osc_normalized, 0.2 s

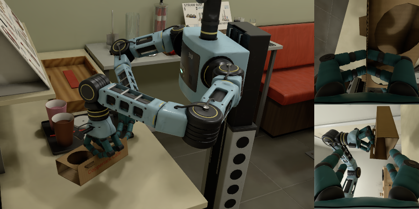R 397 136 176, 41 90 17, 0 19 -98, 96, tips 19 -56 131, 19 56 131, -19 55 131, -19 -55 131. L 468 297 160, -8 11 -99, 62 -77 -14, 0, tips 19 6 107, 19 -5 107, -19 -6 107, -19 6 108. Base. Camera 544 1107 769, -24 -85 -47, -97 24 5

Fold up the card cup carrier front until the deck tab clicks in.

[0.065, -0.087, 0.001, -0.102, -0.037, 0.195, -0.73, 0.000, 0.000, 0.000, 0.000, 0.000, 0.000, 0.000, 0.000, 0.000, 0.000, 0.000, 0.000, -0.019, -0.028, -0.121, -0.020, -0.006, -0.204, 1.00, 0.000, 0.000, 0.000, 0.000, 0.000, 0.000, 0.000, 0.000, 0.000, 0.000, 0.000, 0.000, 0.000, 0.000, 0.000]
